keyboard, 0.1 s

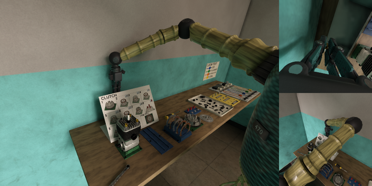R -153 386 877, -2 100 6, 59 6 -81, 8. Base. Camera 642, 2 41 91, 100 -4 0

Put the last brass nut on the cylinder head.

> d1 r16 s4 q3 x8
